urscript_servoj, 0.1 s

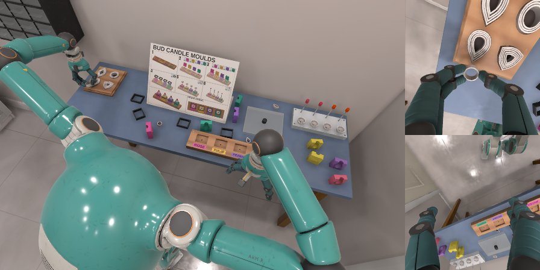R joints 130 103 -67 133 124 -101 -27, 332 -280 211, 0 0 -100, 0 100 0, 126, tips 0 -75 146, 12 74 147, -12 74 147. L joints 70 131 -76 93 -55 64 -71, 313 647 65, 1 -1 -100, 67 -74 2, 21, tips 0 19 145, 12 -20 146, -12 -18 147. Torso joints 365. Base. Camera -8 -343 929, 44 34 -83, 64 -76 3
servoj([2.2685, 1.8048, -1.1761, 2.3245, 2.1629, -1.7596, -0.4666]) # right
rq_move(0) # right
set_thumb([0.000, -0.075, 0.146]) # right
set_index([0.012, 0.074, 0.147]) # right
set_middle([-0.012, 0.074, 0.147]) # right
servoj([1.2218, 2.2804, -1.3260, 1.6220, -0.9576, 1.1223, -1.2326]) # left
rq_move(213) # left
set_thumb([0.000, 0.019, 0.145]) # left
set_index([0.012, -0.020, 0.146]) # left
set_middle([-0.012, -0.018, 0.147]) # left
set_torso([0.365])
set_base([0.000, 0.000, 0.0000])

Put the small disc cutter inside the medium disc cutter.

servoj([1.2144, 2.1233, -1.1740, 1.4870, -1.0451, 1.2348, -1.1087]) # left
rq_move(243) # left
set_thumb([0.000, 0.012, 0.143]) # left
set_index([0.012, -0.015, 0.144]) # left
set_middle([-0.012, -0.013, 0.145]) # left
